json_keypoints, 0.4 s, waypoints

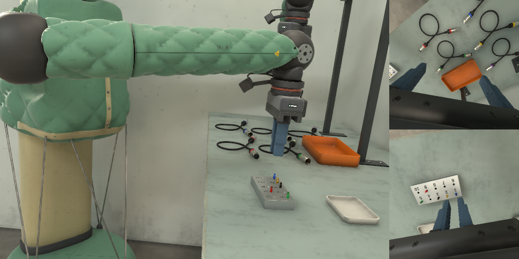R 804 110 92, -1 0 -100, -77 63 1, 16. L 619 401 256, 0 0 -100, 0 100 0, 110. Camera 1233 -548 311, -70 67 -24, 67 74 8
{"right": {"points": [805.5, 110.8, 212.2, 818.0, 99.1, 92.1, 790.3, 121.9, 92.3]}, "left": {"points": [619.4, 401.1, 376.0, 619.1, 466.0, 255.9, 619.2, 336.0, 256.1]}}

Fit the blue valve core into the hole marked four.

{"right": {"points": [809.0, 120.5, 186.2, 821.8, 109.7, 66.0, 794.0, 132.3, 66.4]}, "left": {"points": [618.8, 400.4, 376.4, 618.6, 465.3, 256.4, 618.7, 335.3, 256.5]}}
